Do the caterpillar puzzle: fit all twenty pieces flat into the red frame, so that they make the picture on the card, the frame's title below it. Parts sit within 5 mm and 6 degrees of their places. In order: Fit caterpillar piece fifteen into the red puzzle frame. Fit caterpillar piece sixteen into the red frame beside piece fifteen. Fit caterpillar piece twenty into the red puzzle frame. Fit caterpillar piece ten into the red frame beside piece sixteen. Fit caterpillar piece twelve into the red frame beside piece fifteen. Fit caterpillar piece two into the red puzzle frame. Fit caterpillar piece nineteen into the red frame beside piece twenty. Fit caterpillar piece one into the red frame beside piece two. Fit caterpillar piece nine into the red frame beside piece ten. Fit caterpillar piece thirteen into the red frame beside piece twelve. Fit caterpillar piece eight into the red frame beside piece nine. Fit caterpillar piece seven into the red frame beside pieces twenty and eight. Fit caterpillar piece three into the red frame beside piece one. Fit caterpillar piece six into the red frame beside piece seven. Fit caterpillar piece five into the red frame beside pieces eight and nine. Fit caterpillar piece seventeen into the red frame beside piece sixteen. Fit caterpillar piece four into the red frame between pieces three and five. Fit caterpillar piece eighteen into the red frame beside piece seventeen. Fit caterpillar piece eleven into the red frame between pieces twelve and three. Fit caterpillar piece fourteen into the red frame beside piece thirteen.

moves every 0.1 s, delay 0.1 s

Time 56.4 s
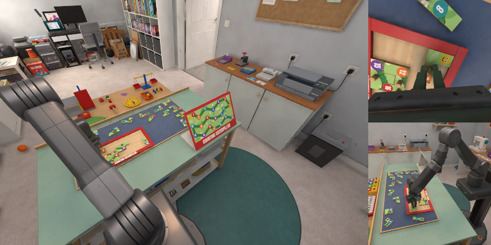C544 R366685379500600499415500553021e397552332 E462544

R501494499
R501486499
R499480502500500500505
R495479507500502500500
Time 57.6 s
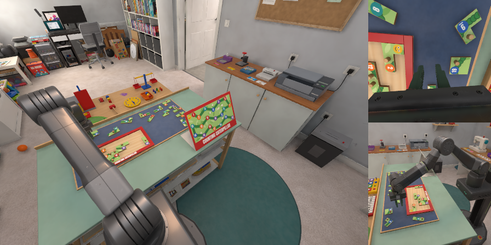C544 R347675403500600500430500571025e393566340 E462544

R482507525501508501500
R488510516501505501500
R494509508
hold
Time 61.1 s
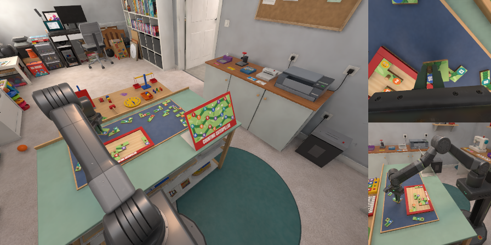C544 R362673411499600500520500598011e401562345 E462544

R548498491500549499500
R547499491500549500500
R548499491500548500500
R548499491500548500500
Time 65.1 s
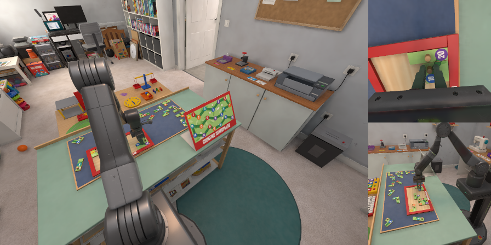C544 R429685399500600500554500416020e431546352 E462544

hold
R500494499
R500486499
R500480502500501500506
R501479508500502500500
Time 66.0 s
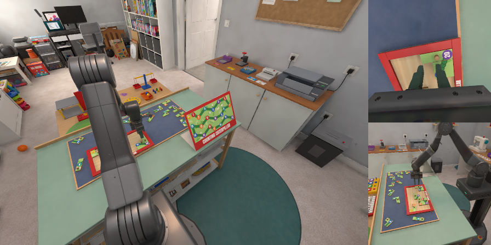C544 R429675408500600500548500412026e434543351 E462544

R505497559500512500500
R505499559501512500500
R505501559501512500500
R504502559501512500500
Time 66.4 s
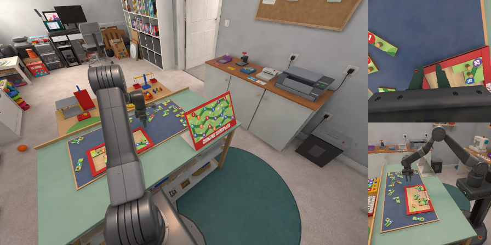C544 R431674433500600499533500406026e437556362 E462544

R504504555501511500500
R503505547501509500500
R502507534501507500500
R501510521501504500500
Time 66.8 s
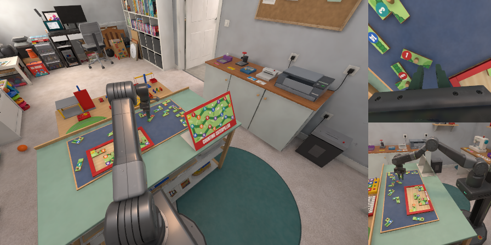C544 R433676458500600499516499401026e438582374 E462544

R501508511501502500500
R501504504
R500500500
hold
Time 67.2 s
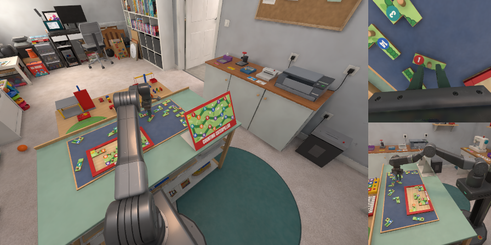C544 R434680462500600500513500401026e439587376 E462544

hold
hold
R500503499
R500507499
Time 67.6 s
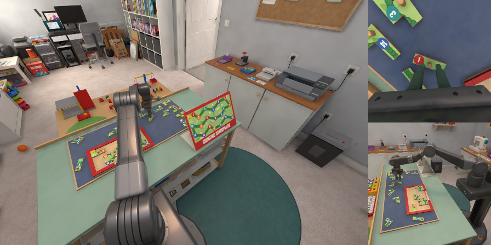C544 R433680463500600500513500401026e439587376 E462544

R500511499
R500512499
R500510498
R500505498
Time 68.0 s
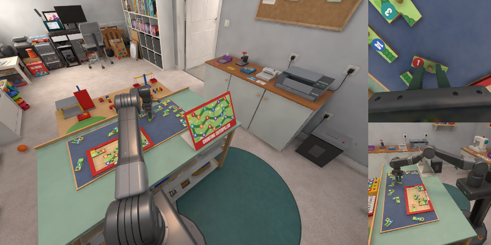C544 R433685463500600500513500401026e438590377 E462544

R500502498
R500500499
hold
R500499499500500500475
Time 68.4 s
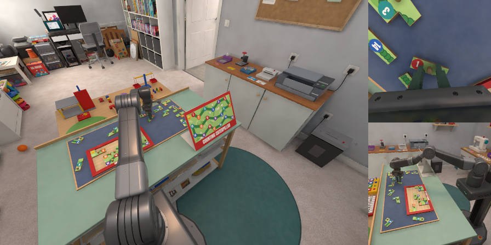C544 R433686463500600500513500401026e438591377 E462544

hold
hold
hold
hold
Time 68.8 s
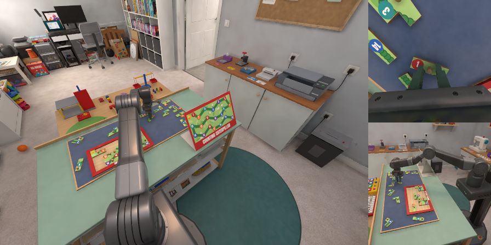C544 R433686463500600500513500401012e438592377 E462544

hold
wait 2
R500489499
R499480498
R495475493500495500500
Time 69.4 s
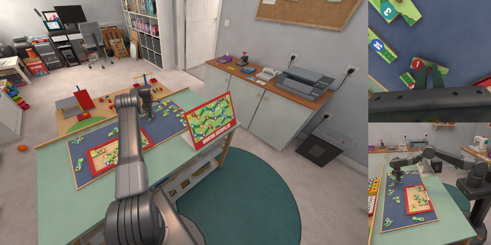C544 R433684463500600500513500401011e439591376 E462544

R489477486500488500500
R478481475500477500500
R468487464500466500500
R460492455500458500500
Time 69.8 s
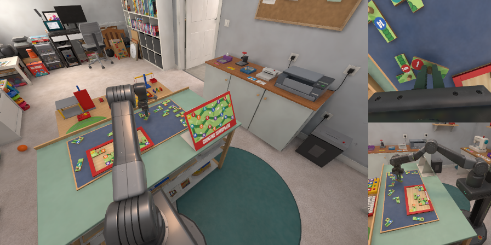C544 R427675455500600500537500407011e436579372 E462544

R457495451500453500500
R456496449500452500500
R456497449499451500500
R456498449499451500500
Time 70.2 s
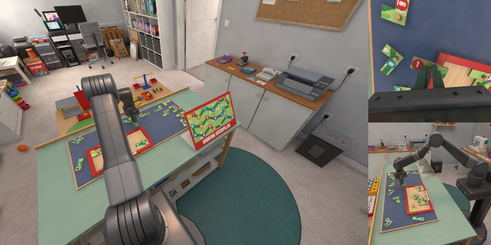C544 R408674435500600501588500453011e426563362 E462544

R455499449500451500500
R455499449500452500500
R456500449500452500500
R456501450500451500500
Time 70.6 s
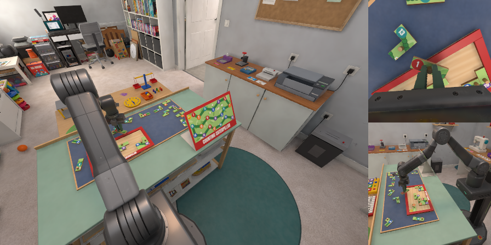C544 R387674411500600500595500532011e412552347 E462544

R457502452500452500500
R463503457499458500500
R470504465499466500500
R479506476500477500500
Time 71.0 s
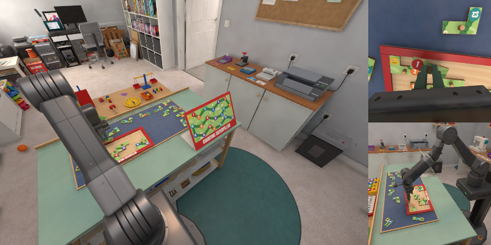C544 R372675394500600500562500578011e405550339 E462544

R487509485500486501500
R495511493
R500512498500498500500
R501509500
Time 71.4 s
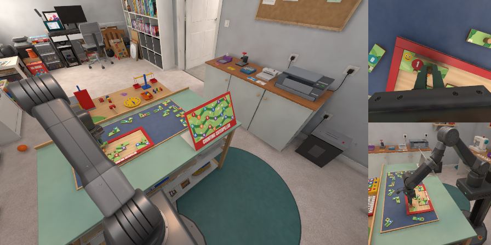C544 R367679389500600500547500588011e400552335 E462544

R501505500
hold
R501500499
hold
hold
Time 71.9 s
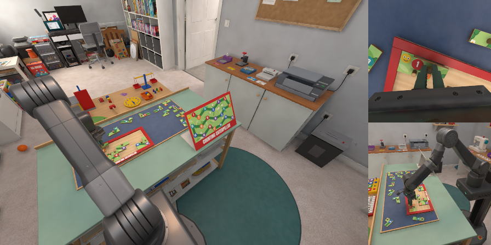C544 R367682389500600500547500588011e399553336 E462544

hold
hold
R501499500
R502499500
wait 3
R500501500
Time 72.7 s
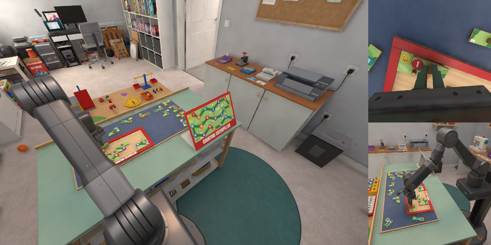C544 R367682389500600500547500588011e399553336 E462544

R500503500
R500505499
R500505499
R501505499
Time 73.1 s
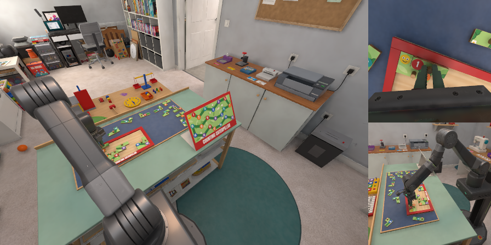C544 R367683389500600500547500588011e399554337 E462544

R501504500
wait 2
R500500500500500500510
R500500500500500500508
hold
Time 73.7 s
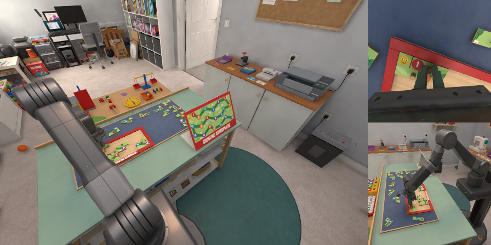C544 R367685389500600500547500588011e398556337 E462544

hold
hold
hold
R501497499
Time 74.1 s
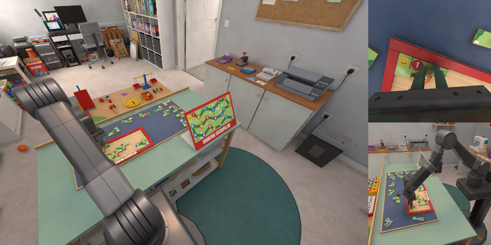C544 R367685389500600500547500588019e398556337 E462544

R501490499
R500482500500500500506
R495479502500501501500
R487481505501502501500
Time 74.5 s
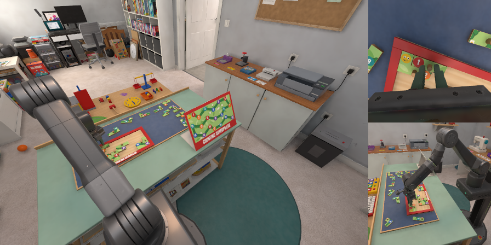C544 R367680389500600500547500588019e399553336 E462544

R474486511501504501500
R463491516501506502500
R454495520501508503500
R449497522502509503500
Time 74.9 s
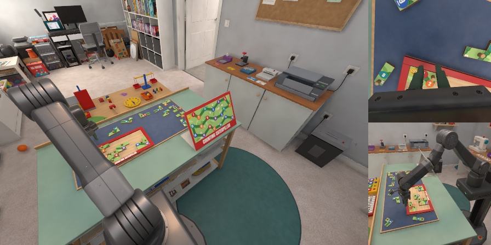C544 R354675395498600502553500585025e397555335 E462544

R447499523502509503500
R448502523502508503500
R454504520502507503500
R463506516502506503500
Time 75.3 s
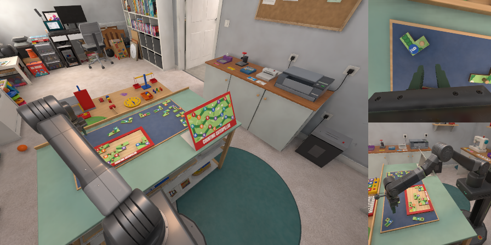C544 R329676406494600505564500577025e386576338 E462544

R476508511502504502500
R486510506501503502500
R494507502
hold
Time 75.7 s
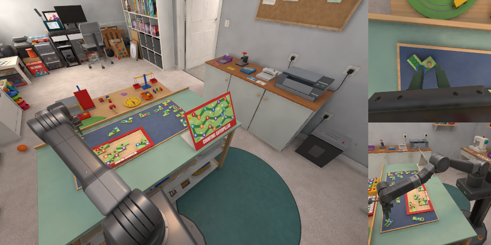C544 R322679409493600506568500573025e383586339 E462544

R500498500
hold
hold
R501504500
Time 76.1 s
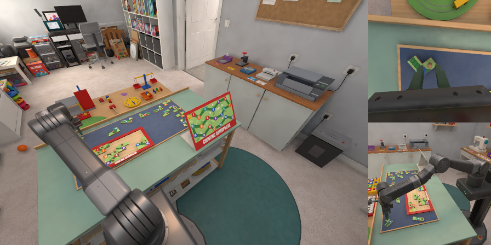C544 R321679409492599507568500573025e383587340 E462544

R501508500
R501512499
R501512499
R501510499
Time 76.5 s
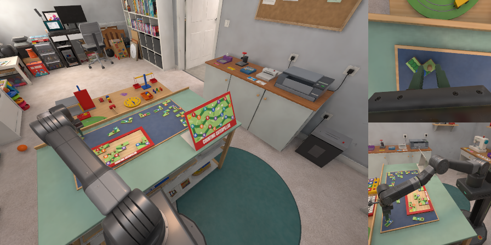C544 R321683409492599507568500573025e382590340 E462544

R501506500
hold
hold
R501499499501500500475
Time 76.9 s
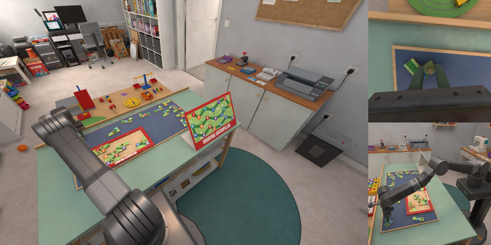C544 R321686409492599507568500573025e382592340 E462544

hold
hold
hold
hold
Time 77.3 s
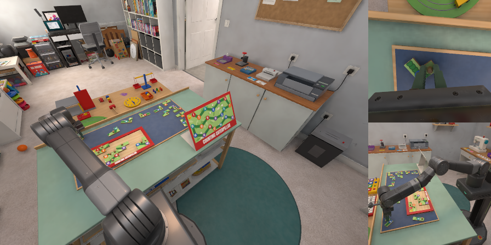C544 R321686409492599507568500573011e382591340 E462544

hold
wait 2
R501489500
R502480500
R508475499500498500500
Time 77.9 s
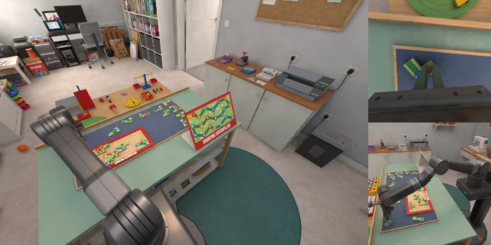C544 R321683409492599507568500573011e382591340 E462544

R516477498500496500500
R529482498500492500500
R542488496499489500500
R553492496499487500500
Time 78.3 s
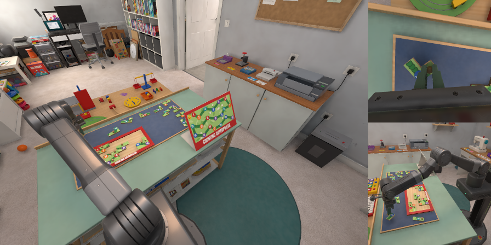C544 R330675408492599507561500579011e386578339 E462544

R558494495500485500500
R560496495500485499500
R560498495500485499500
R560499495500484500500
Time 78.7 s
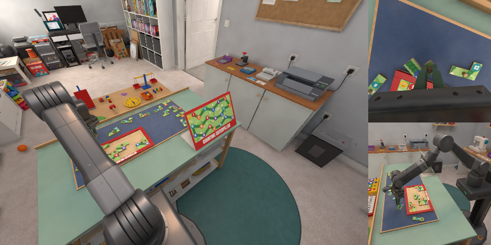C544 R354673406490599505543500590011e398560341 E462544

R560499494500484500500
R559499494500485499500
R559500495500485499500
R559501495500485500500
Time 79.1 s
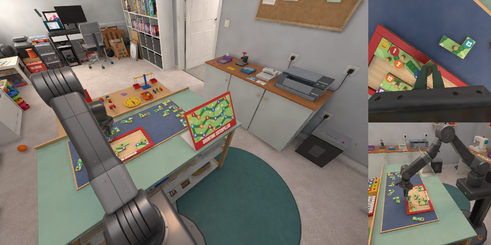C544 R380673404490599503521500598011e410549343 E462544

R558502495500485500500
R551503495500486499500
R541504496500489499500
R528507497500493500500
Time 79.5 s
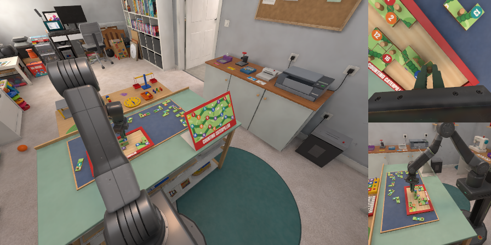C544 R403675402489599500500500600011e422544346 E462544

R517509498500496500500
R508511498
R502512499500499500500
R500509499
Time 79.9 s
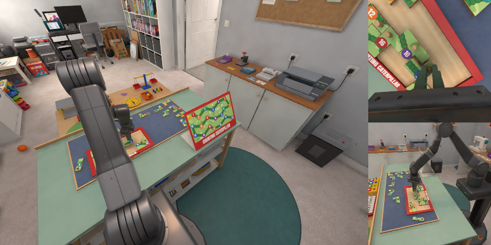C544 R409679402489599500494500600011e426545348 E462544

R500504499
R500501499
hold
hold
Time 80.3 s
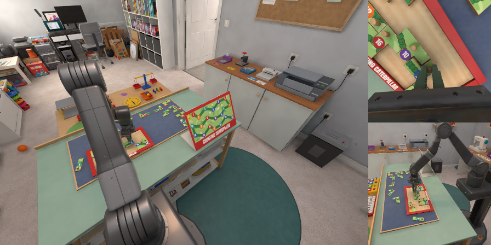C544 R409681402489599499494500600011e425546350 E462544

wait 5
R500501498
R500503498
R499505499
R499506500
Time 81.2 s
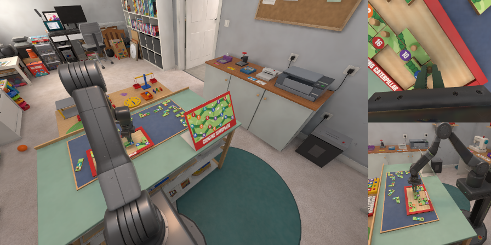C544 R409682402489599499494500600011e425547350 E462544

R499505500
R500503499
hold
hold
